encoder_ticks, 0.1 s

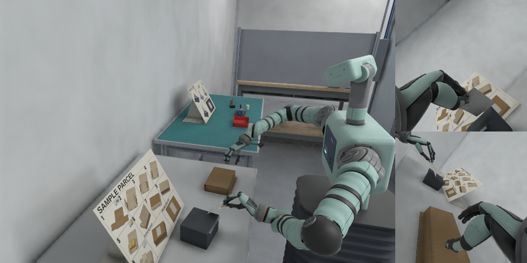R joints 46 70 -55 116 70 -29 24, 479 -155 111, 19 30 -94, 67 66 34, 49, tips 13 8 105, 18 71 105, 4 70 105. L joints 50 73 -93 129 -33 -91 151, 455 218 138, 87 -16 -47, -47 9 -88, 0, tips 12 -34 104, 17 -42 105, 3 -44 105. Torso joints 288. Base. Camera 379 1088 787, 20 -90 -38, -97 -23 2
2568,2843,1427,3365,2848,1716,2323,49,13,8,105,18,71,105,4,70,105,2617,2875,995,3514,1669,1008,3765,0,12,-34,104,17,-42,105,3,-44,105,288,0,0,2048

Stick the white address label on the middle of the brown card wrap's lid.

2599,2855,1384,3328,2946,1764,2194,50,13,8,105,18,71,105,4,70,105,2629,2765,1017,3509,1745,947,3688,0,14,-45,100,17,-32,101,4,-41,104,288,0,0,2048
